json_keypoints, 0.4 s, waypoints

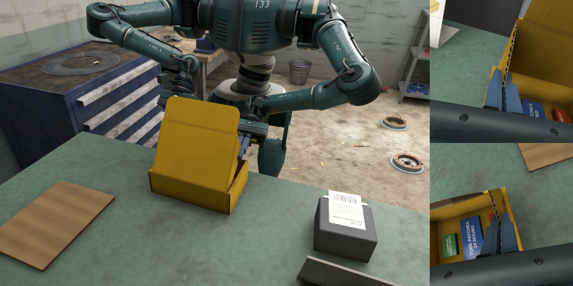R 448 -106 151, 68 -3 -73, -9 -100 -4, 2. L 452 106 132, 97 2 -25, 3 -100 3, 2. Base. Camera 1074 291 592, -78 -31 -55, -37 93 0
{"right": {"points": [365.6, -102.6, 238.5, 448.5, -95.1, 151.3, 446.6, -117.2, 150.4]}, "left": {"points": [335.8, 103.7, 161.1, 452.4, 95.0, 132.0, 451.7, 117.2, 131.3]}, "base": [0.0, 0.0, 0.000]}

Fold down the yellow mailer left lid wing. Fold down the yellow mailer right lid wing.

{"right": {"points": [342.0, -102.5, 208.4, 437.2, -95.4, 135.1, 436.0, -115.4, 134.3]}, "left": {"points": [324.2, 109.7, 126.0, 443.6, 97.8, 115.4, 443.9, 118.0, 115.3]}, "base": [0.0, -0.2, 0.000]}
